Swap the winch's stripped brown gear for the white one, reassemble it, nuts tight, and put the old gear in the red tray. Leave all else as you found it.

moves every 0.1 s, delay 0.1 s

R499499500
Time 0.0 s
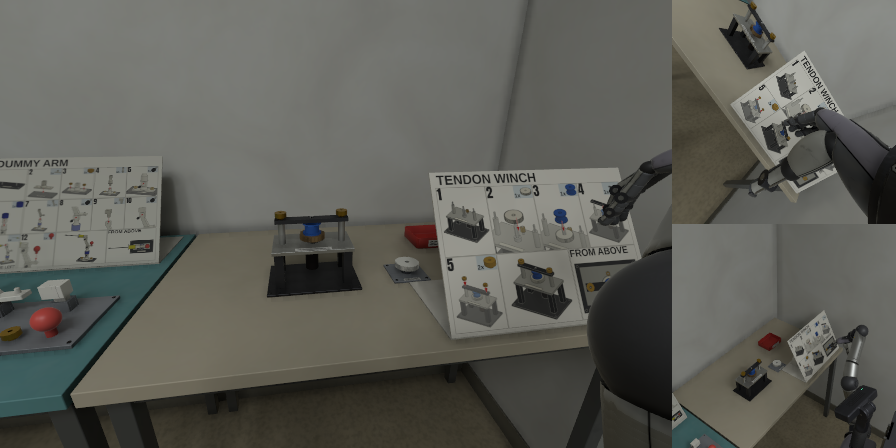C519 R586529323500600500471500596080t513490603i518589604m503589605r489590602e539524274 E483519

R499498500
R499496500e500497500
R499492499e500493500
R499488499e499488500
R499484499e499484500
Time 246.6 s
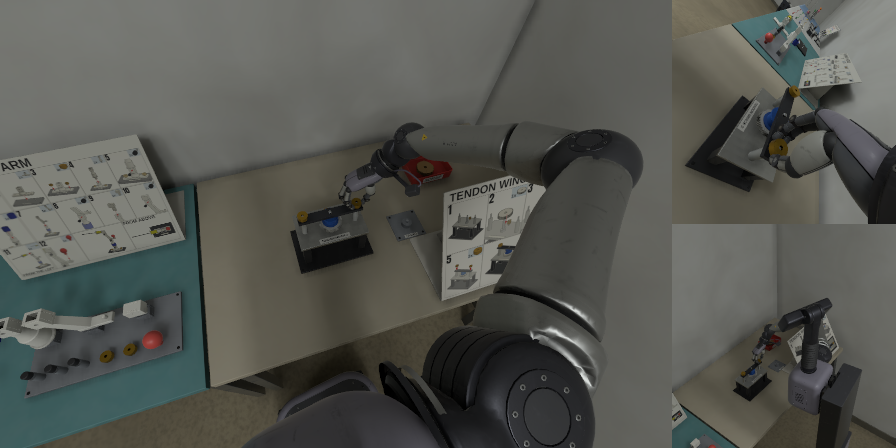C557 R511645356500600499400500494016t507525603i521552604m505556605r491536547e572565310 E476557

hold
hold
R498499499501496499500t505512497i499495499m500495499
R499498498502490499500t497501500i500499500m501503502
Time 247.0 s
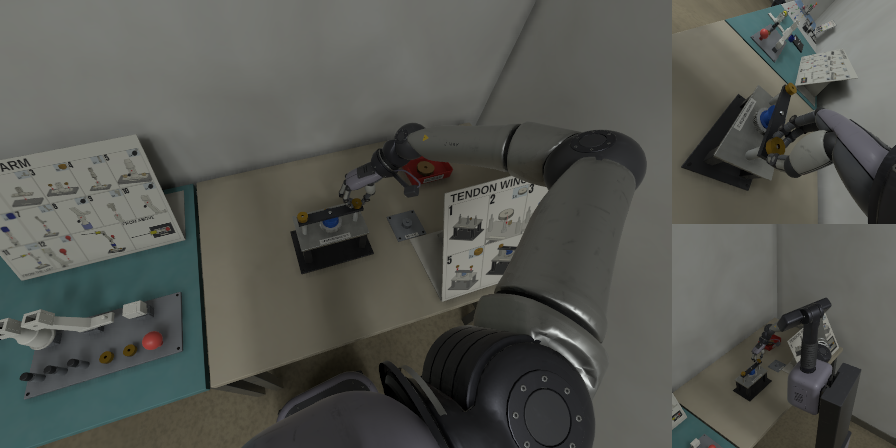C557 R511645356499600499400499496016t511524604i520554604m504553604r491536547e573565308 E476557

R499499499501474499500t497499499i501500499m501504501
R499499499501457499500t498498499i500501499m500505500
R499499500500445499500t499497499i500503500m500505500
R499499500500439499500t501491500i500508500m500508500r500499502
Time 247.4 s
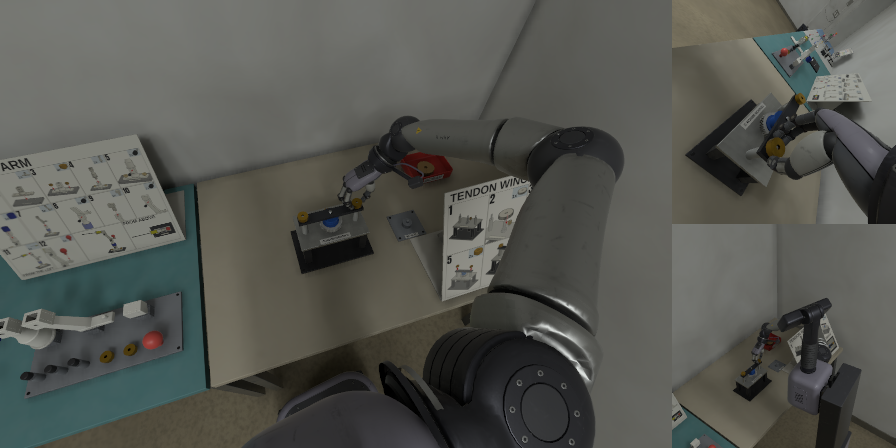C557 R511644357500600501406501466022t508522603i521556604m505558605r491536547e570566311 E476557

R499499499500437499500t503492501i499510501r500499504
R499499498500437499500i499507501r500499504
R499499498500437499500t503498501i499502501r500499505
R499499499499439499500r500499504
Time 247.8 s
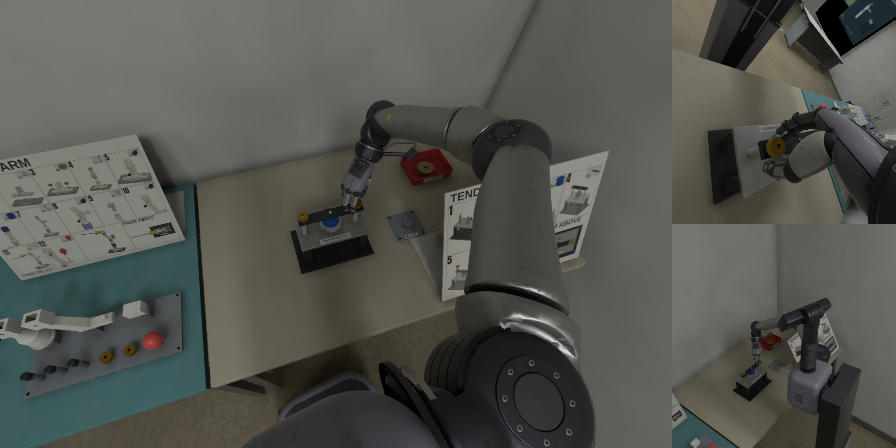C557 R511645356500600502449502414038t510514604i520565605m505564605r492534551e555569319 E476557

R499499499499449499500t502500500i500499500r500500504
R499500499498462499500r500500502
R500500499499478500500
R500500499499489500500
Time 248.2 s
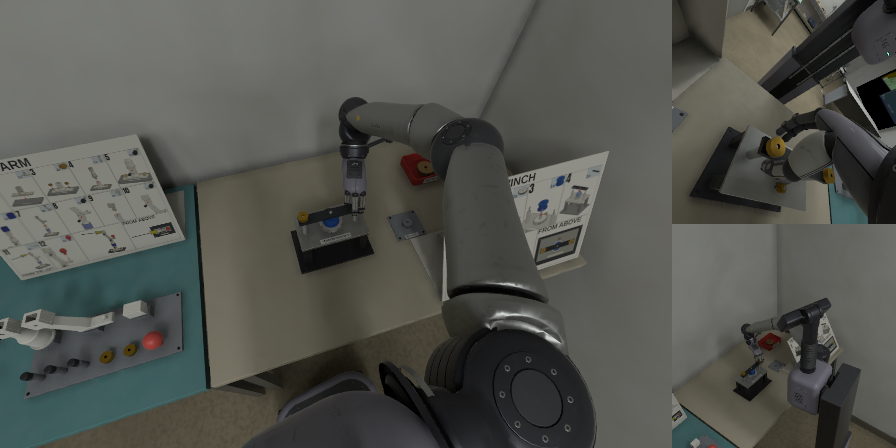C557 R512645357500600500502500400038t512514604i520564605m505565605r492534555e542571322 E476557

R500499499500496500500
hold
hold
hold
hold
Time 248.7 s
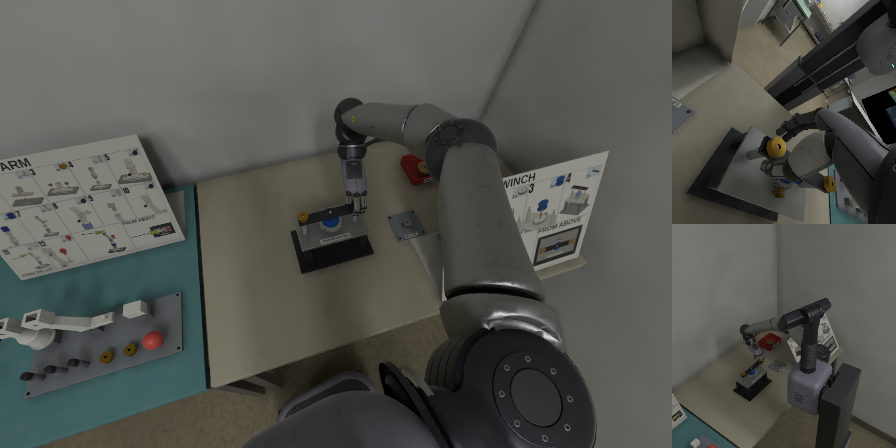C557 R511645357500600500508500400038t513514604i520564605m505565605r492534555e540571322 E476557

hold
R500499498
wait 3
R499499499500502500500t500504500i500496500m500496500
R499499499500503500500t500512500i500488500m500489500
R499500499500505500500i500488500m500489500
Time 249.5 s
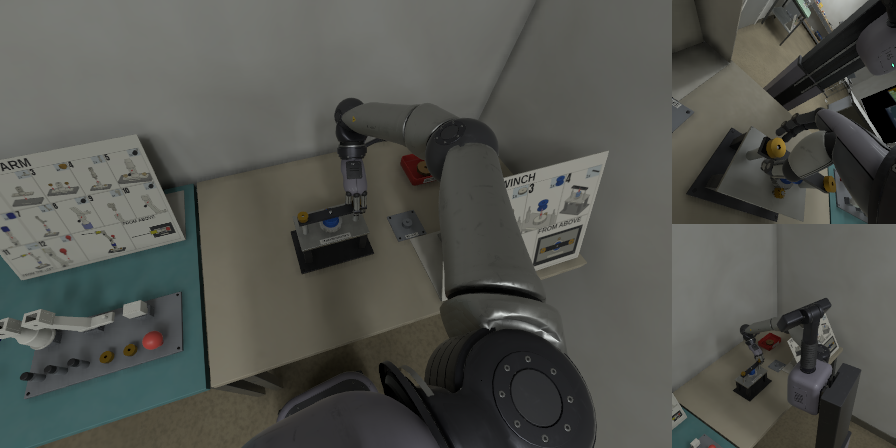C557 R511645356500600500507500400034t513515604i520562605m505563605r492534555e540571322 E476557

R500500499500505500500t500502500i500498500m500499500
R500499499500507500500t501509497i499496498m500497498r500500499
R500499499501511500500t502519494i498492497m500493497r500500497
R499499498501526500500t503524491i498488496m499489496
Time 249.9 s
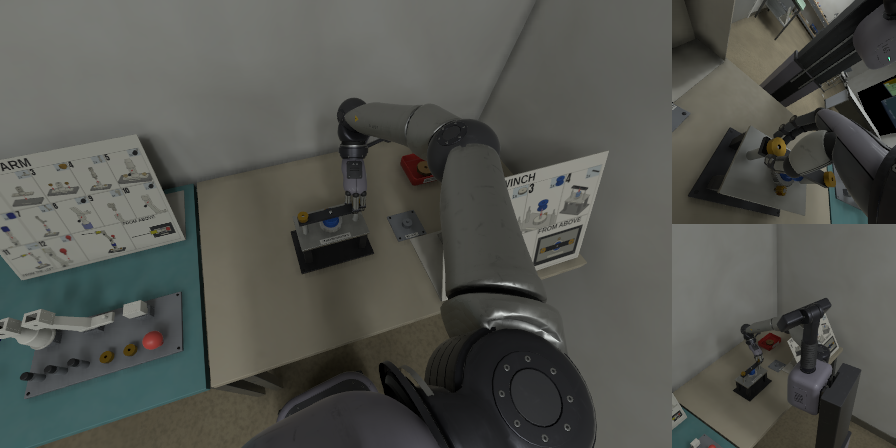C557 R512645357500600500500500400020t512523604i520555605m505556604r492534555e541572322 E476557

R499499498500544500500t502515495i499492498m500494498
R499499498500558500500t502515496i499492498m500493498r500500498
R498498499500564500500t503517494i499492497m500491497r500500498
R498498499500566500500t506520493i499492497m499489496r500500498
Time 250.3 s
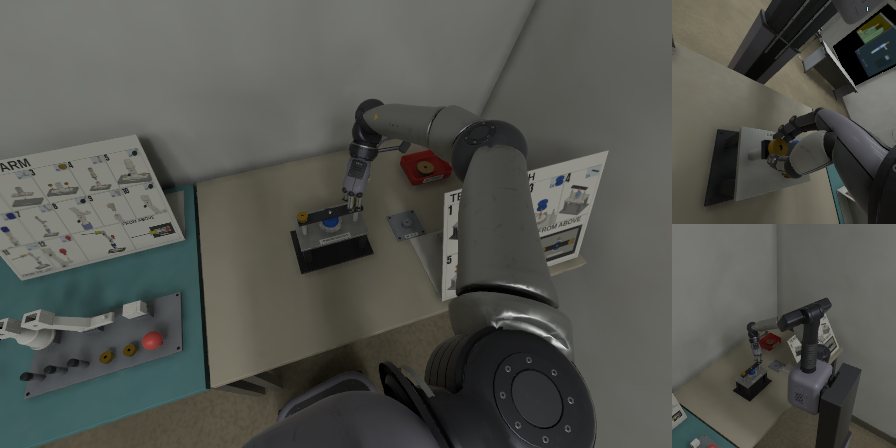C557 R512645356501600500455500410017t509524603i520552605m506556605r492534552e548571320 E476557

R497499500500567501500t509522492i498492497m499487495r500500498
R497498500500568501500r500500498
R499498499500565501500t513521492i497490497r500501498
R500498498500547501500m499490496r500501498
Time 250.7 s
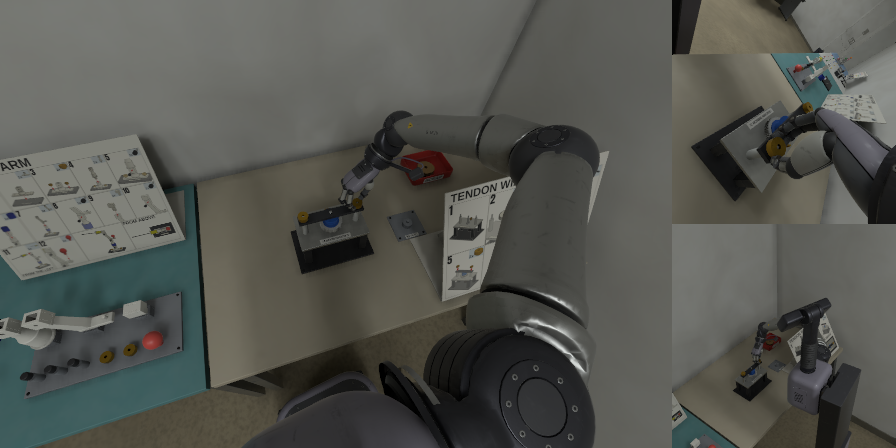C557 R511645357501600500407501464014t505526603i521554605m506553604r492534549e566568314 E476557

R500498496500527501500t514520493i498487496m499494498
Rt509521493i498486496m499493497r500501499
R500498494500503500500
Rt510520493i497486496m500493498r500501499
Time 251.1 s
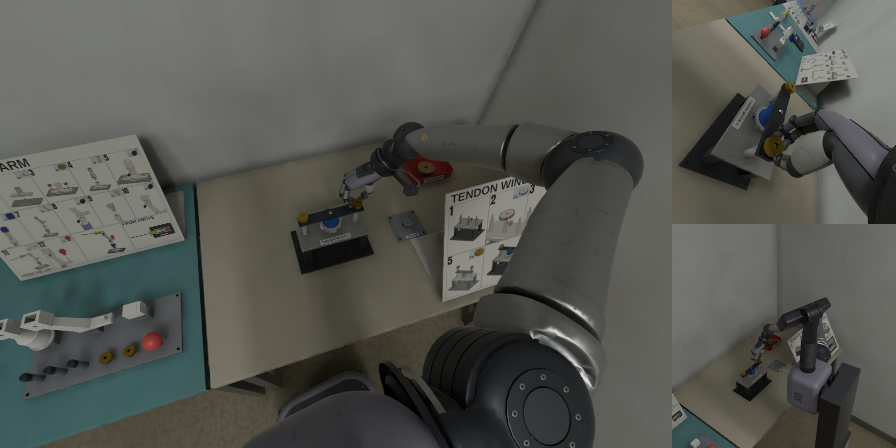C558 R511645357500600500400500496008t504530602i521553605m504549603r492535548e573566308 E476557

hold
R501499494500498500500t510513496i498490497m500497499r500501500
R501499494500496499500t509492504i500508502m501515503r500499503
R501499494500495499500t508468504i502528501m501533503r500500506
R501499495500494499500t509461501i501534499m501537502r500498508
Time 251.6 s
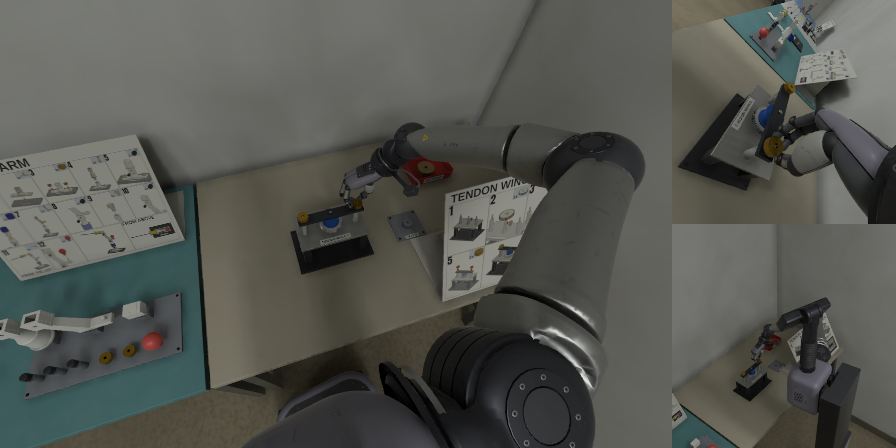C558 R511645357499600500400499496007t503531602i521553606m504549603r492536547e574566308 E476557

R500495497t509462497i499528497m500528499
R500487500500498499500t503481496m500514498
R500475500t501493499
R500464498500499500500
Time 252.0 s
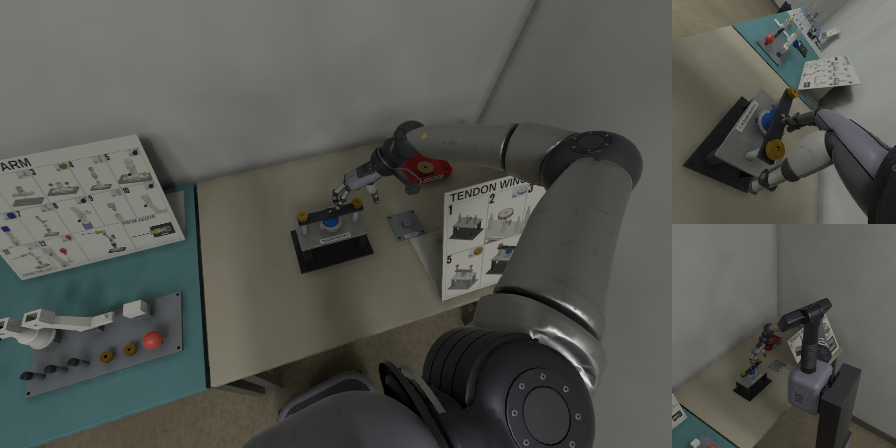C557 R511643356500600499400500491080t513489603i521587605m505588606r492534555e573565309 E476557

R502458492500490500500
R503456487500475500500
R505458482500461500500
R505461480500453500500
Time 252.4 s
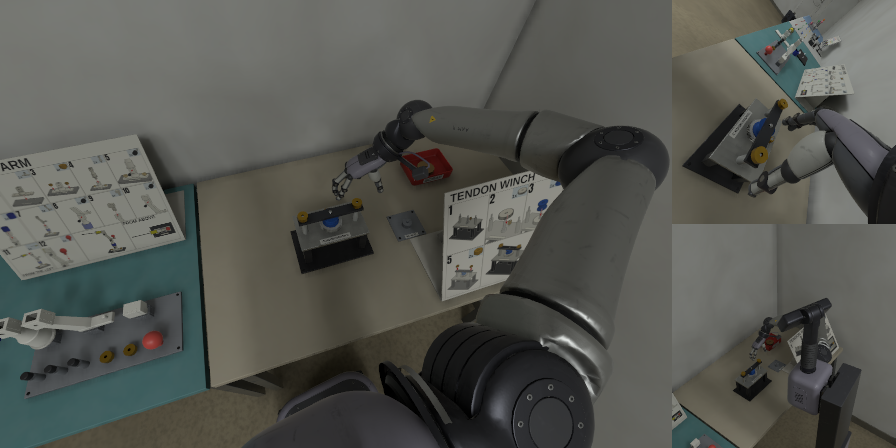C557 R512631355500600500402500482080t513489603i520588605m505589605r492534555e575562307 E476557

R505466480500453500500
R504471482500458500500
R503479486500469500500
R502487491500481500500
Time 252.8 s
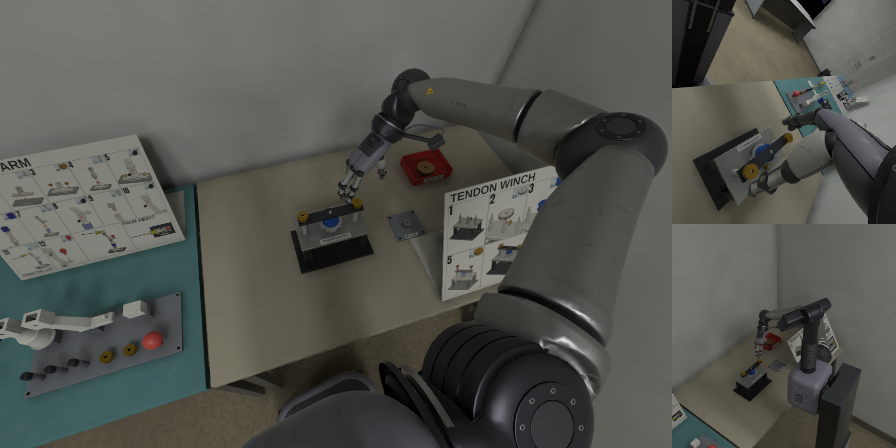C557 R514620349500600500422500437080t513489603i520588605m505589605r492534555e572558308 E476557

hold
R500498498
hold
hold
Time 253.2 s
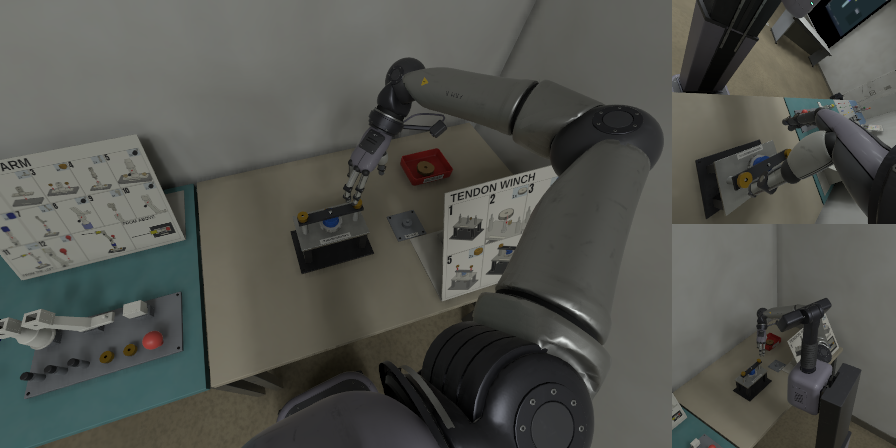C557 R514617347500600500434500425080t513489603i520588605m505589605r492534555e571557309 E476557

hold
hold
hold
hold
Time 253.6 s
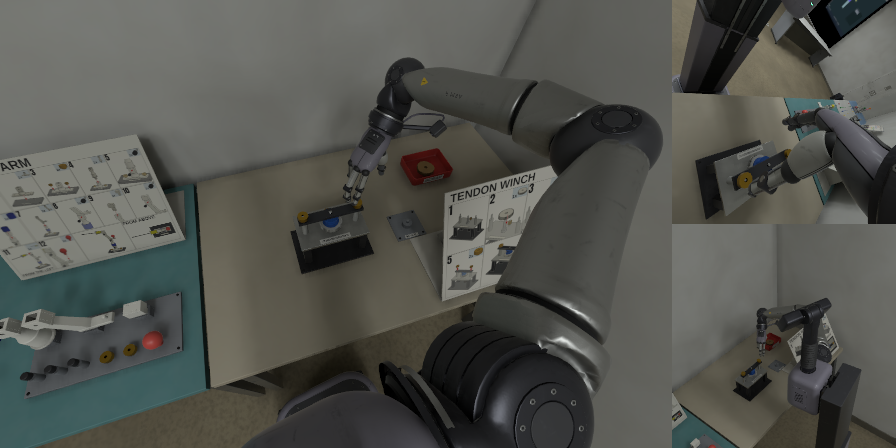C557 R514617347500600500434500425080t513489603i520588605m505589605r492534555e571557309 E476557

hold
hold
hold
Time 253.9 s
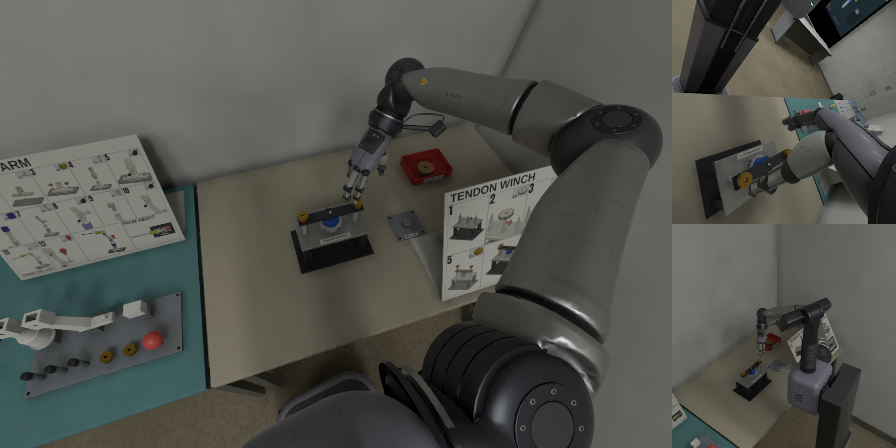C557 R514617347500600500434500425080t513489603i520588605m505589605r492534555e571557309 E476557

hold
hold
hold
hold
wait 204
done
